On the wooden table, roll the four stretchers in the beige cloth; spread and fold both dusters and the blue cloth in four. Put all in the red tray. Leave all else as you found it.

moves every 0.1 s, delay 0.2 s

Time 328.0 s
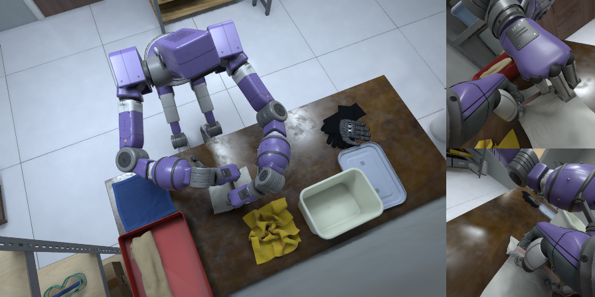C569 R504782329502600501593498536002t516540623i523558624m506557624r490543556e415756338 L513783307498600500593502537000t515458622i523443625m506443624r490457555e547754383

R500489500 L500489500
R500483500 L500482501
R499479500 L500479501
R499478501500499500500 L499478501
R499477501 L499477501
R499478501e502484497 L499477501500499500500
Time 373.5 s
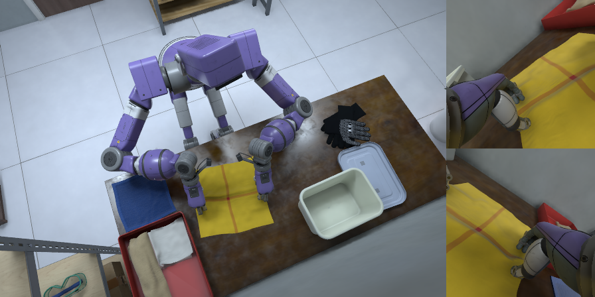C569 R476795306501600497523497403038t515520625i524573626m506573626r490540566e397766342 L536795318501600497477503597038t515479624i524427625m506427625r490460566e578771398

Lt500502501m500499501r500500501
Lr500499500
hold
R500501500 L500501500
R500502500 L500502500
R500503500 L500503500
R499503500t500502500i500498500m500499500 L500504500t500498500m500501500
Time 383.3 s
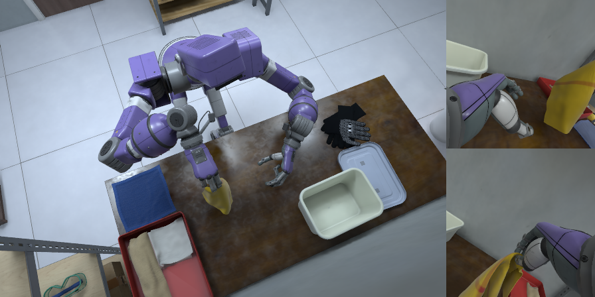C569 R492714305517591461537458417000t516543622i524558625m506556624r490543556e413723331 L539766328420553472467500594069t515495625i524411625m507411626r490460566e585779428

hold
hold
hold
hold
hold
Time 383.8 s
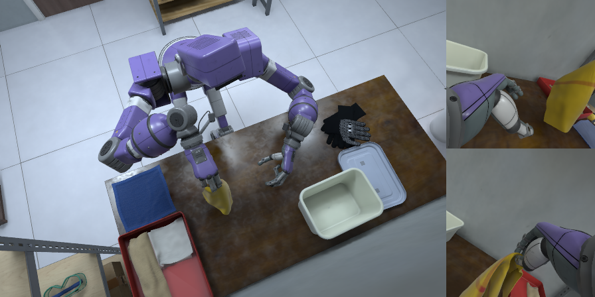C569 R492714305517591461537458417000t516543622i524558625m506556624r490543556e413723331 L539766328420553472467500594069t515495625i524411625m507411626r490460566e585779428

hold
hold
hold
hold
hold
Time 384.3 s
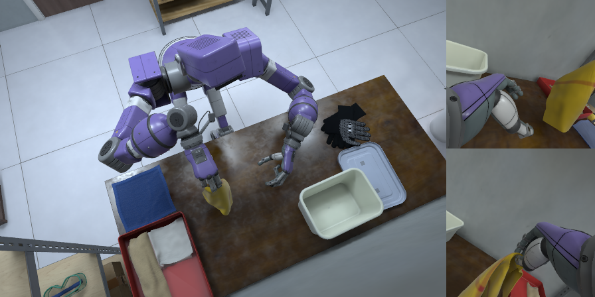C569 R492714305517591461537458417000t516543622i524558625m506556624r490543556e413723331 L539766328420553472467500594069t515495625i524411625m507411626r490460566e585779428

R504500500500499500500 L507499505
R510500499501498500500 L514498510
R516500499501496501500 L522496515
R520501499501495501500 L526496517
R521502499502495500500 L527496518
R522503500502495500500 L525496517
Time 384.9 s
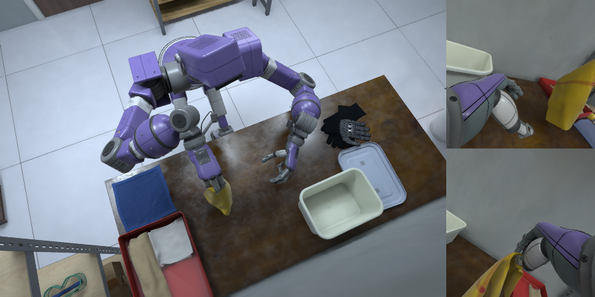C569 R497714305518591463540459418000t516543622i524558625m506556624r490543556e417723331 L546764333420553472467500594069t515495625i524411625m507411626r490460566e588776436

R521503500501495501500 L522496516
R522504501501495501500 L520496516
R522504502502495500500 L517497514
R522505502502495500500 L515497513
R524508502502495501500 L513497513
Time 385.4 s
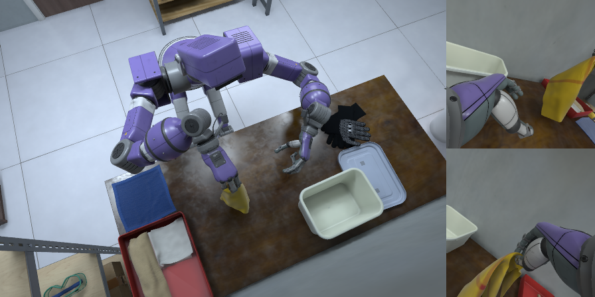C569 R508716305520592467548462421000t516543622i524558625m506556624r490543556e426723330 L558762341420553472467500594069t515495625i524411625m507411626r490460566e590772446

R526512503502495502500 L512498514
R527516504503495502500e519503500 L511498513
R527520504503495502500e516505500 L509498512
R521521503503496502500 L506499509
R514522502503496502500 L504499507
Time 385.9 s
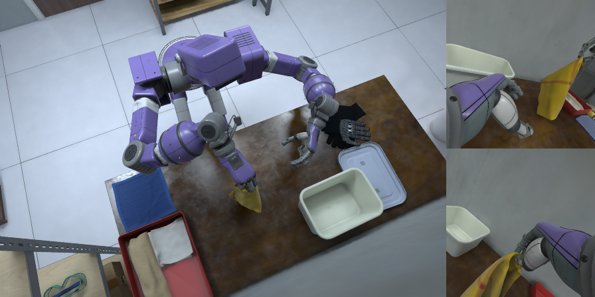C569 R523723307520595474557468424000t516543622i523558625m506556624r490543556e435725330 L565761349420553472467500594069t515495625i524411625m507411626r490460566e589772452

R506523501503499502500
R499524501503501502500
R494526501504503502500
R491527502504503503500
R489529502504504503500
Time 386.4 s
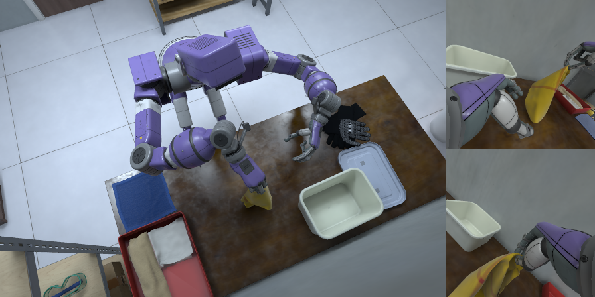C569 R526734308517596479559473424000t516543622i523558625m506556624r490543556e437731329 L566761351420553472467500594069t515495625i524411625m507411626r490460566e589772453

R488528502504504503500
R488528501504503503500e488511499
R488525501503503503500
R487524501503503502500
R485524501503504501500
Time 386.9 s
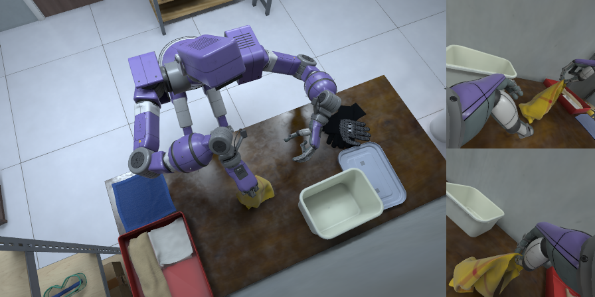C569 R520749309510598485555482419000t516543622i523558625m506556624r490543556e432737328 L566761351420553472467500594069t515495625i524411625m507411626r490460566e589772453

R484524501502504501500
R483523500502503502500
R483522500502503502500
R481523499503503502500
R481522500502503501500
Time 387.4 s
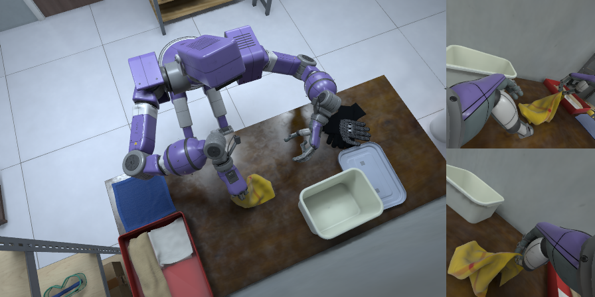C569 R511761310507599489551487415000t516543622i523558625m506556624r490543556e424745329 L566761351420553472467500594069t515495625i524411625m507411626r490460566e589772453

R481521499502503501500
R480521499502504501500e481508505
R480520499502504501500e480507505
R479520499502504501500e480508506
R479521499502503501500e481508506
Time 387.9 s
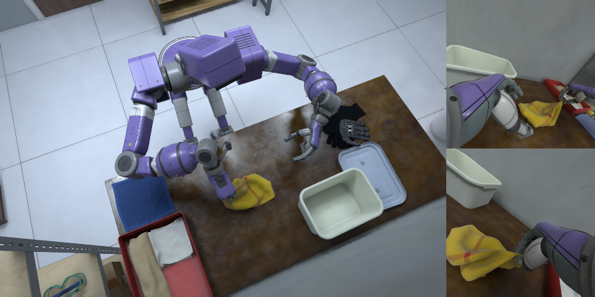C569 R500773310504600492545491411000t516543622i523558625m506556624r490543556e414750331 L566760351420553472467500594069t515495625i524411625m507411626r490460566e589772453

R478521498502503501500
R478520498502504501500
R477518498502504501500
R477516498501503501500
R475513498501503501500
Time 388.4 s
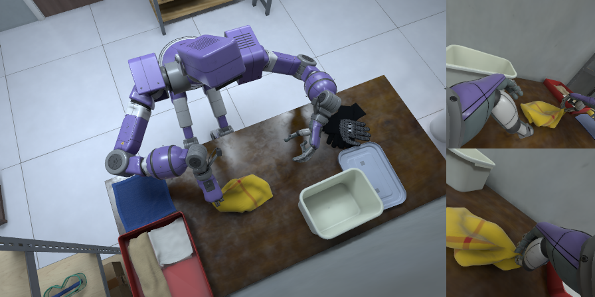C569 R490783309503600495539495408000t516543622i523558625m506556624r490543556e404754335 L566761351420553472467500594069t515495625i524411625m507411626r490460566e589772453

R474511498501503501500
R474509497501503500500
R474507497501502500500
R472506497
R472505497501502500500
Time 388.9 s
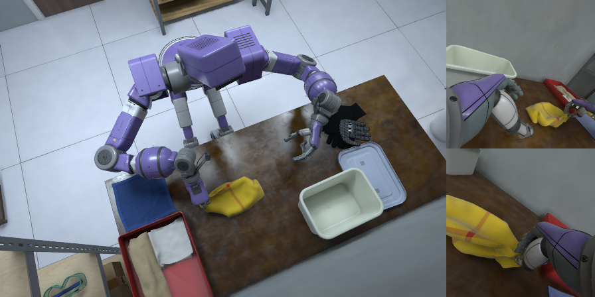C569 R477789308502600497535496406000t516543622i523558625m506556624r490543556e392756341 L566761351420553472467500594069t515495625i524411625m507411626r490460566e589772453

R478503498
R484501498
R492500499e493494504
hold
hold
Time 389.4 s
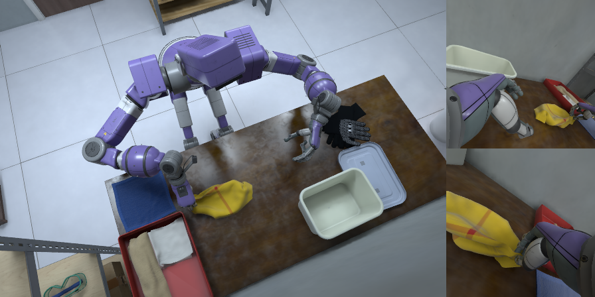C569 R465791307502600498533497406000t516543622i523558625m506556624r490543556e382753347 L566761351420553472467500594069t515495625i524411625m507411626r490460566e589772453

R500500500
R500499500
R502494499
R505488499499500500500 L500501499500500501500
R507481500 L500501498500500502500
R509476500499499500500 L500501497499500502500
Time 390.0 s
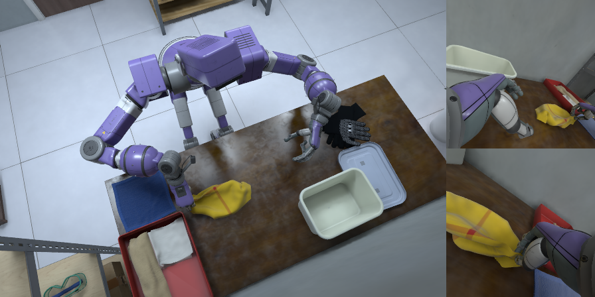C569 R466789306502600498533497406000t516543622i523558625m506556624r490543556e383753346 L565761351420553472467500594069t515495625i524411625m507411626r490460566e589772453

R510473500499499500500 L499501497499500502500
R510471499498499500500 L499501497499500502500
R510472499 L498502497
R510471499499499500500 L498502497499500502500
R510472499499499500500e511487491 L498502496
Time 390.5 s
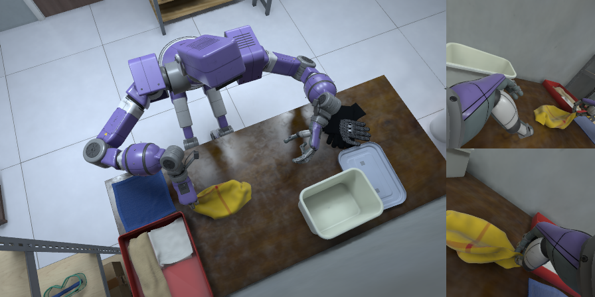C569 R470776306502600495534495406000t516543622i523558625m506556624r490543556e389749341 L565761349418549471467500594069t515495625i524411625m507411626r490460566e588774452

R510471499498499500500e513485491 L498502496499500502500t500502500
R510470498498499499500 L497502496499500503500t500497500i499502500m499502500
R510469499498498499500 L496502495499500503500t500499500i500501500m499500500
R510468499 L495502494499500503500t500497500i500502500m500502500
R510468498498499499500 L494503494499500503500t500501500i501500500m500500499
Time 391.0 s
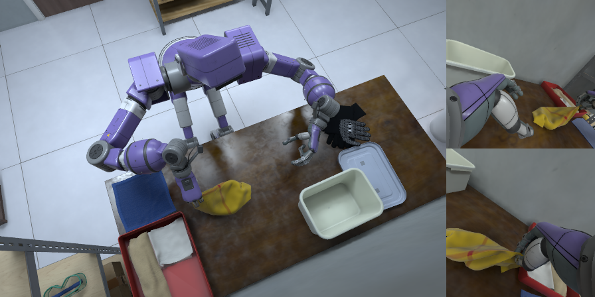C569 R476761305503600492536492407000t516543622i524558625m506556624r490543556e396742336 L564762347416545471467500595068t515494625i524412625m506412626r490460566e587776450

R511466498498499499500 L492504493499500503500i500499500
R511466498498499499500 L491504492499500503500i499500500
R511466498498499499500 L491504492499500503500t500500499
R510467498498499499500e514480496 L490504492499500504500t500499500i500501500m500501501
R509468498498498499500e514481497 L489504492499500504500t500497500i500502500m500502500
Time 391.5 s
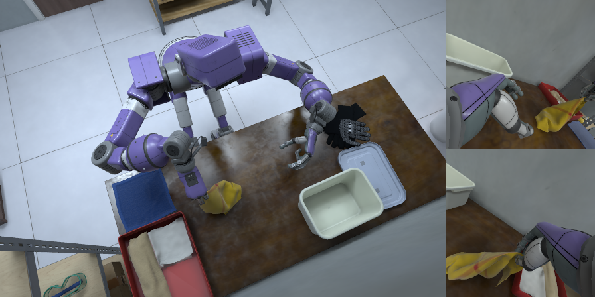C569 R482742304504599489538488408000t516543622i524558625m506556624r490543556e404734333 L559764343413540470468500595067t515495625i523412625m506412625r490460566e586779447

R508470498498498499500e512483498 L489504492499500503500t500499500i500501500m500501500
R507472497498499499500e512482499 L490504492499500503500t500495500i500502500m500502500
R507473498497499499500 L490504492499500503500t501500500i501500500m500501500
R506474498497499499500 L490505492499499504500t500501500
R506476498497499499500 L490505492498499504500t500501500
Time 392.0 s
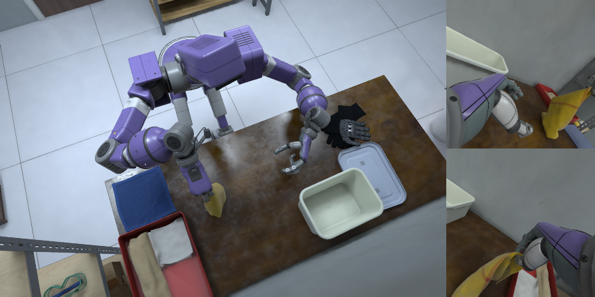C569 R486728303506599486540485409000t516543622i524558625m506556624r490543556e411725332 L554765339411535470468500595062t515491625i523414625m506414625r490460566e583782444

R505476498498500499500 L489505492498500504500
R505476499498500499500e505482503 L489504491498500504500i499500500
R504478498497500499500 L488504491499500504500i499501500
R504478498497500499500 L488505491499500504500i499500500
R504479499498499498500 L488505492499500504500t500495500i500502500m500502500
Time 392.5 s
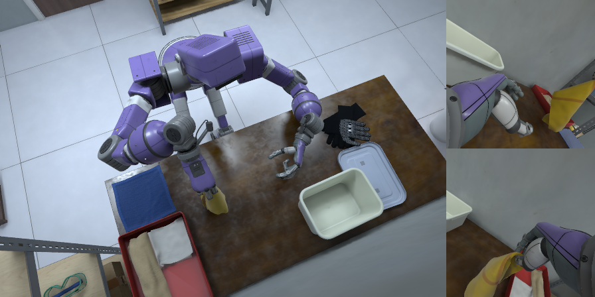C569 R489714302508598481540480411000t516543622i524558625m506556624r490543556e414717333 L548768334409527469467500595063t515492625i524414625m506414625r490460566e580788440

R504481499498499498500 L488505492499500504500t500499500m500501500
R503481498497500499500 L486505491498500504500t500496500i500502500m500502500
R502484498497500499500 L487505491498500503500t500501500i501500500m500500501
R501487499 L489504493499500503500
R501491500 L492502495t500502500m500499500
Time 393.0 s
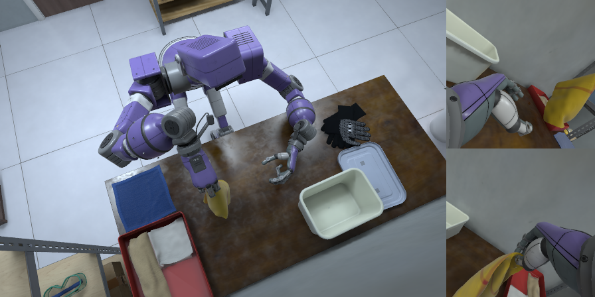C569 R491705301510597478540476412000t516543622i524558625m506556624r490543556e418712333 L542770330407520468468500595058t515489625i523416625m506416625r490460566e576792437

R501496500499500500500 L496502498500500501500
Li499500500
hold
hold
hold
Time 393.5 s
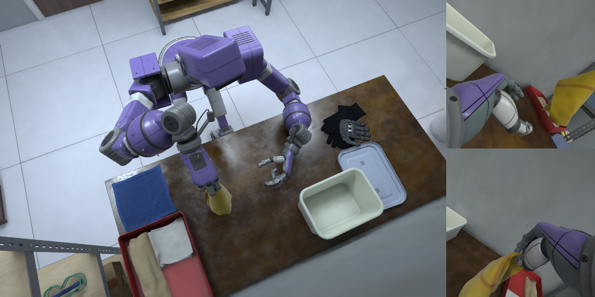C569 R491702301510597476541474412000t516543622i524558625m506556624r490543556e419710334 L539771328407517468468500595060t515491625i524415625m506415625r490460566e574793436

hold
hold
hold
hold
hold
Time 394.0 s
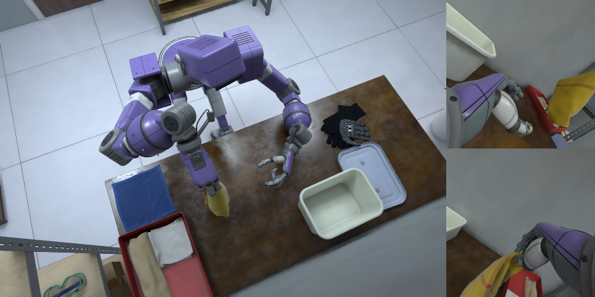C569 R491702301510597476541474412000t516543622i524558625m506556624r490543556e419710334 L539771328407517468468500595060t515491625i523415625m506415625r490460566e574793436

hold
hold
hold
hold
hold
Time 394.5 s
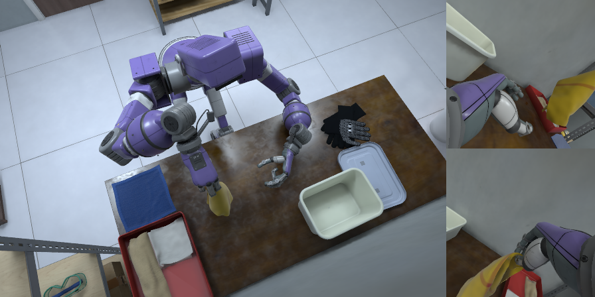C569 R491702301510597476540474412000t516543622i524558625m506556624r490543556e419710334 L539771328407517468468500595060t515491625i523415625m506415625r490460566e574793436

hold
hold
hold
hold
hold
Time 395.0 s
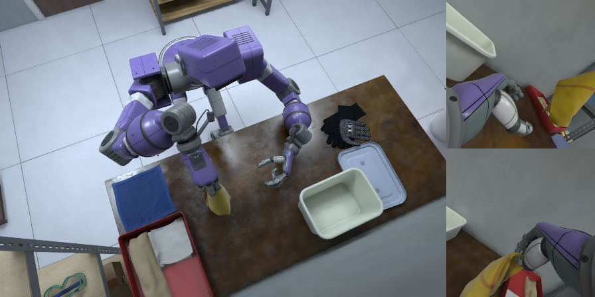C569 R491702301510597476540474412000t516543622i524558625m506556624r490543556e419710334 L539771328407517468468500595060t515491625i523415625m506415625r490460566e574793436

hold
hold
hold
hold
hold
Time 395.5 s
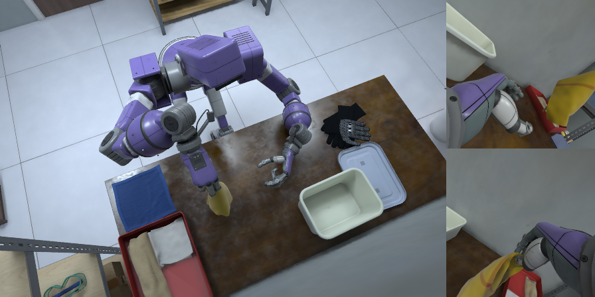C569 R491702301510597476540474412000t516543622i524558625m506556624r490543556e419710334 L539771328407517468468500595060t515491625i523415625m506415625r490460566e574793436

hold
hold
hold
hold
hold
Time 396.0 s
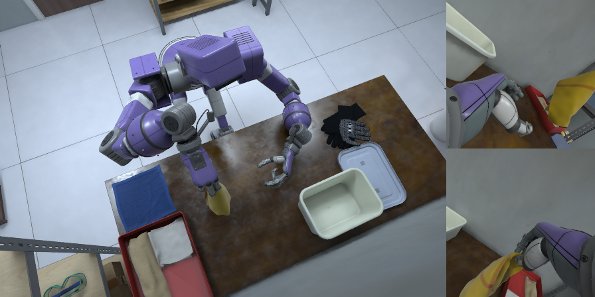C569 R491702301510597476541474412000t516543622i524558625m506556624r490543556e419710334 L539771328407517468468500595060t515491625i523415625m506415625r490460566e574793436

hold
L496501495m500501500
L492502490m501500500
L487503485500499501500t500495500i500502500m500502500
L485504482t500499500
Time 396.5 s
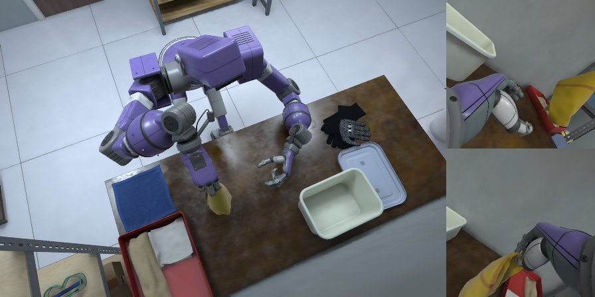C569 R491702301510597476540474412000t516543622i524558625m506556624r490543556e419710334 L538771327407517468468500595060t515491625i523415625m506415625r490460566e574794434

L483505480499500501500t500496500i500502500m500503500
L502502498500500500500t500501500i501500500m500501500
L501501499500500500500
L501501499m500499500
hold
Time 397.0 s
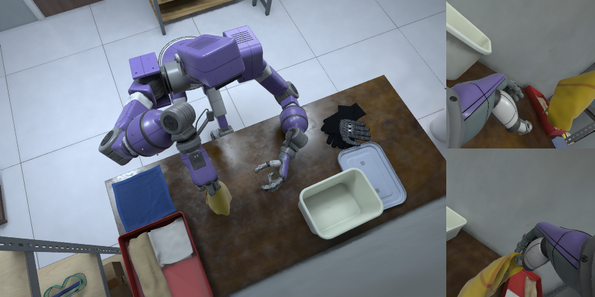C569 R491701301511596476541474412000t516543622i524558625m506556624r490543556e419711334 L536771324407517467467501594055t515488625i524417625m506418625r490460566e573794431

Li499500500
hold
Le508493502
Le513488504
Le514486505
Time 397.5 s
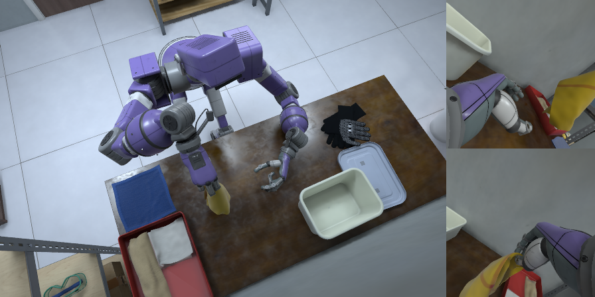C569 R490701301511596476540474412000t516543622i524558625m506556624r490543556e418711334 L535771324407517467467500594057t515489625i523417625m506417625r490460566e574794432

hold
hold
hold
hold
hold
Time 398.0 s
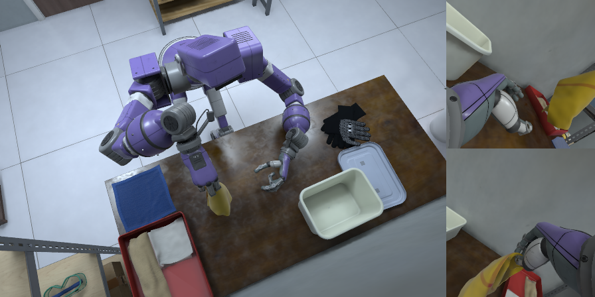C569 R491702301510597476540474412000t516543622i524558625m506556624r490543556e419710334 L536772324407517467467500594057t515489625i523417625m506417625r490460566e578790433

hold
hold
hold
hold
hold
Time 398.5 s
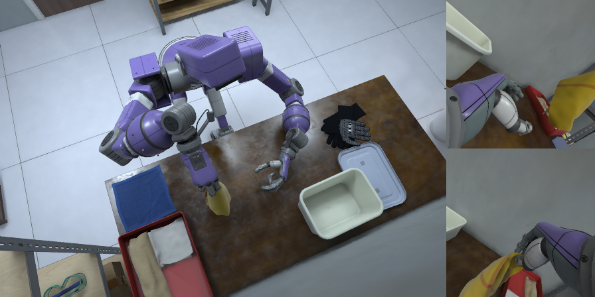C569 R491702301510597476540474412000t516543622i524558625m506556624r490543556e419710334 L536772324407517467467500594057t515489625i523417625m506417625r490460566e577790433

hold
hold
hold
hold
hold
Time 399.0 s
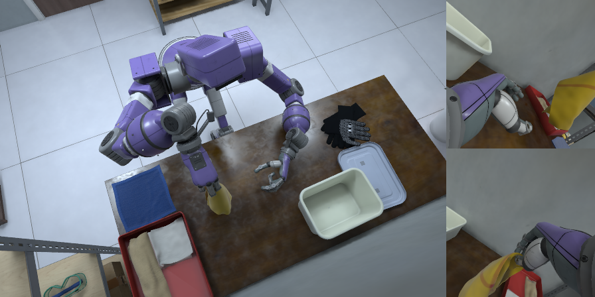C569 R491702301510597476540474412000t516543622i524558625m506556624r490543556e419710334 L536772324407517467467500594057t515489625i523417625m506417625r490460566e577790433

Le511488503
Le524472505
Le529463505
Le524464503
Le520467501
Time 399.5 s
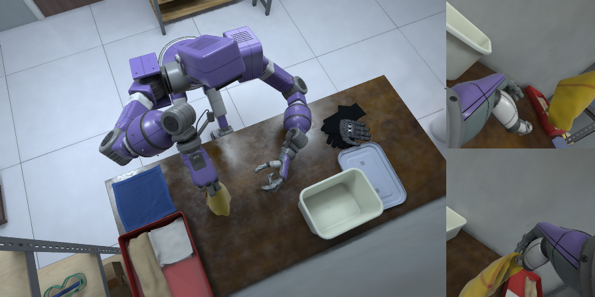C569 R491702301510597476540474412000t516543622i524558625m506556624r490543556e419710334 L536772324407517468467500594057t515489625i523417625m506417625r490460566e585781434

Le516469499
L500500500e512475498
Le510477497
Le508480497
Le506483498
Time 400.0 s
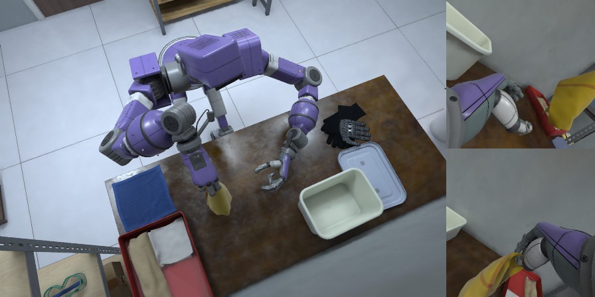C569 R491702301510597476540474412000t516543622i524558625m506556624r490543556e419711334 L536772324407517467467500594057t515489625i523417625m506417625r490460566e593766434

Le505484497
Le505485498
hold
hold
hold
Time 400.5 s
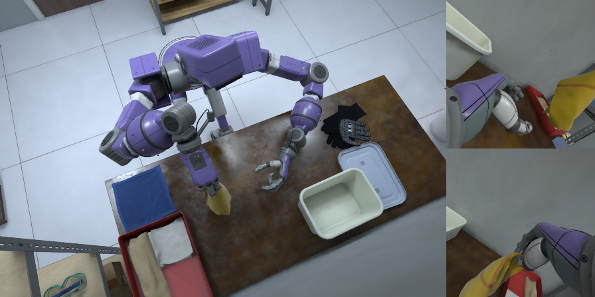C569 R491702301510597476540474412000t516543622i524558625m506556624r490543556e419710334 L536772324407517467467500594057t515489625i523417625m506417625r490460566e596759433

hold
hold
hold
hold
L497501497t500499500i500501500m500501500
L493502493t500497500i500502500m500502500
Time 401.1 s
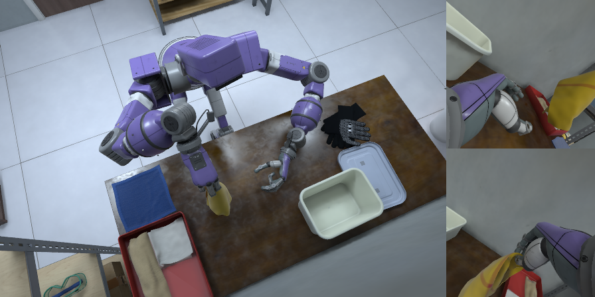C569 R491702301510597476541474412000t516543622i524558625m506556624r490543556e419710334 L536772324407517467467500594057t515489625i523417625m506417625r490460566e596759433

L490502488500500499500t500492500i500504500m500504500r500500498
L488502486t500500499i501500500m500501500r500500501
L486503484501500499500t500502500m500499500r500500501
L486504484501500499500t500504500
L486503485
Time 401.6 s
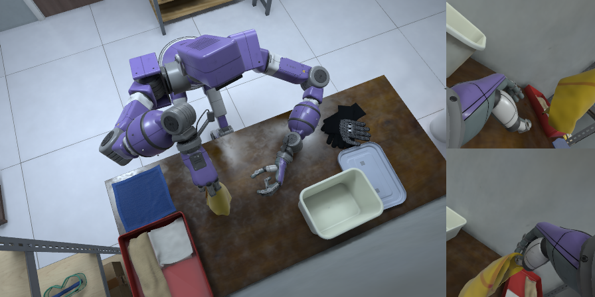C569 R491702301510597476540474412000t516543622i524558625m506556624r490543556e419710334 L530773317407518468467500594053t515487624i524418625m506419625r490460566e595758425

L486503485500500499500
L486503485
L487503485501500499500
L489503488501500499500
L493501492
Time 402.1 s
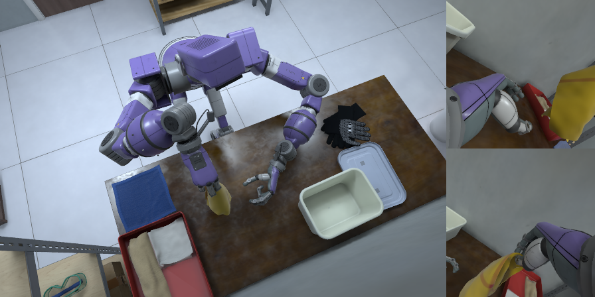C569 R491702301510597476540474412000t516543622i524558625m506556624r490543556e419710334 L522775309407520469468500595055t515488624i524418625m506418625r490460566e592756414

L497501496
hold
hold
hold
L496497503500500499500t500501500m500499500
L493495506500500498500t500503500i500498500m500498500
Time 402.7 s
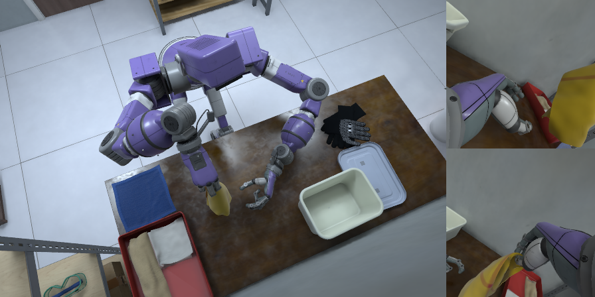C569 R491702301510597476541474412000t516543622i524558625m506556624r490543556e419710334 L521775307407520468468500595055t515488624i524418625m506418625r490460566e592755411

L490492509501500497500m500497500
L488491511501500496500m500498500
L487491510501500496500t500503500i499497500m500497500
L486493508501500496500
L486495506502500496500t500504500i500496500m500497500
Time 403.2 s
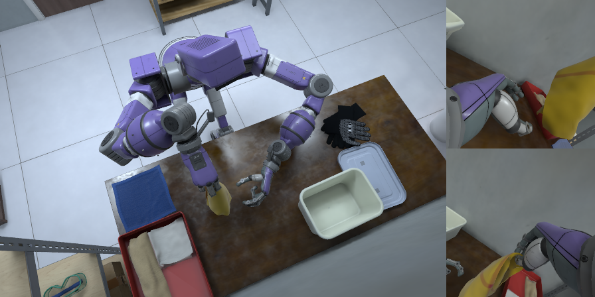C569 R491702301510597476540474412000t516543622i524558625m506556624r490543556e419710334 L517772311409525468467501595060t515490624i524416625m506415625r490460566e593742409

L486497504502500496500
L486499501501500497500
L486500499m500499500
L486501498
L484502497
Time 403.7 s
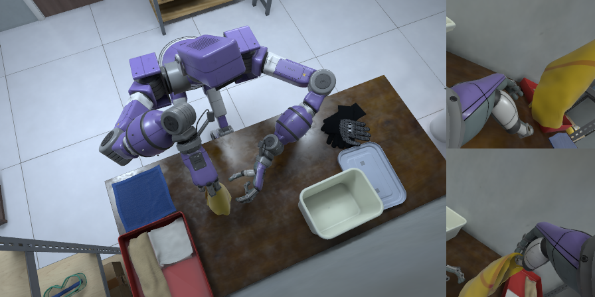C569 R491702301510597476540474412000t516543622i524558625m506556624r490543556e419710334 L509770314410531469467500594067t515494624i524412625m506412625r490460566e590731403

L483504497
L483504496
L486504496
L490503497e492498489
L495502498
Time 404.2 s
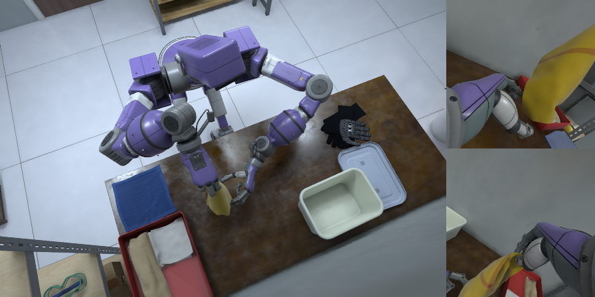C569 R491702301510597476540474412000t516543622i524558625m506556624r490543556e419710334 L501772312410531469467500594068t515495624i524412625m506412625r490460566e586731396

L498500499
hold
hold
hold
hold
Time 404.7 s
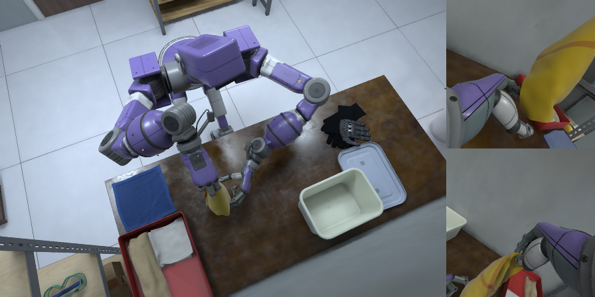C569 R491702301510597476540474412000t516543622i524558625m506556624r490543556e418710334 L499772311410531469467500594068t515495624i524412625m506412625r490460566e585730394

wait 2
L500498499t500498500i500503500m500503500
L501497499i500501500m500501500
L501497499t500492500i500503500m500504500r500500498
Lt500496500i500504500m500504500r500501500
Lt500496500i500505500m500505500
Lt500499500i500501500m500501500r500500501
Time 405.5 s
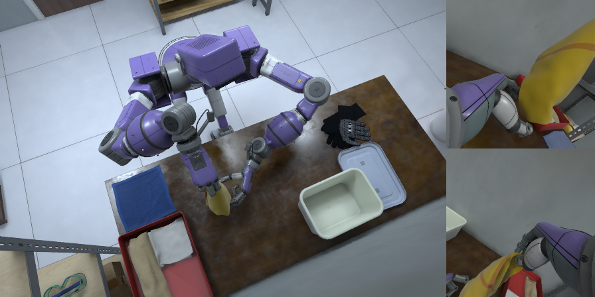C569 R491702301510597476540474412000t516543622i524558625m506556624r490543556e418710334 L500771311410531469467500594059t515489625i524415625m506416625r490460565e585729394

Lt500493500i500502500m500503500r500499499
Lt501487499i499505500m500505499r500500497
Lt501485498i499508499m500507498r500500497
Lt501487498i499509499m500508499r500500497
Lt500491498i500507499m500507499r500500497
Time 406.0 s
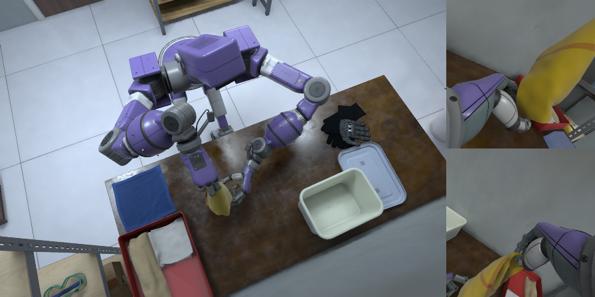C569 R491702301510597476541474412000t516543622i524558625m506556624r490543556e418710334 L500771311410531469467500594040t516477624i523422625m506422624r490460564e585729394

Lt500494499i500506500m500506500r500500497
Lt500495499i500505500m500506500r500500497
Lt500496500i500505500m500505500r500499497
Lt500495499i500505499m500505499r500499497
Lt500495499i500505499m500505499
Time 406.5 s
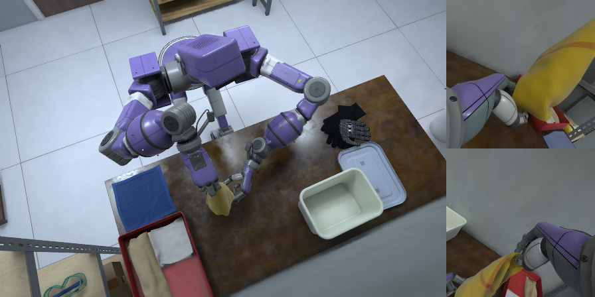C569 R491702301510597476541474412000t516543622i524558625m506556624r490543556e418710334 L500771311410531469467500594019t516467622i523432625m506433624r490459559e585729394

Lt500495499r500499498
Li500503500m500503500
Lt500497500i500503500m500502500r500499499
Lt500497500m500503500r500499499
Lt500497500i500503500m500503500
